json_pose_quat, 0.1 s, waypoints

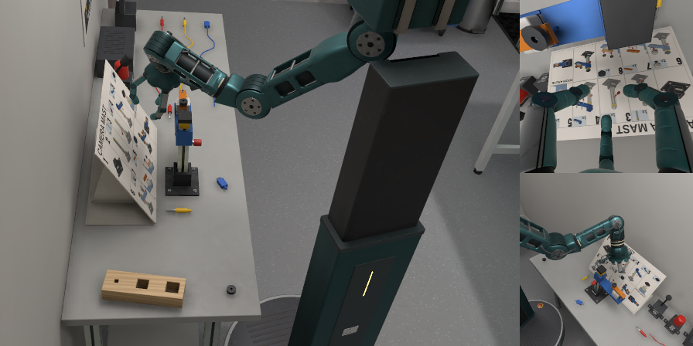R 438 410 258, 13 28 -95, -57 80 16, 59, tips 0 -38 152, 33 19 152, -33 19 152. Base. Camera -960 754 1360, 66 -33 -68, -35 -93 12
{"arm": {"position": [0.438, 0.410, 0.258], "rotation": [0.106, -0.291, 0.944, 0.116], "gripper": 0.059, "thumb": [0.000, -0.038, 0.152], "index": [0.033, 0.019, 0.152], "middle": [-0.033, 0.019, 0.152]}, "base": [0.000, 0.000, 0.000]}

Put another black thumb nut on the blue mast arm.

{"arm": {"position": [0.388, 0.443, 0.239], "rotation": [0.143, -0.237, 0.945, 0.175]}, "base": [0.001, 0.000, 0.000]}
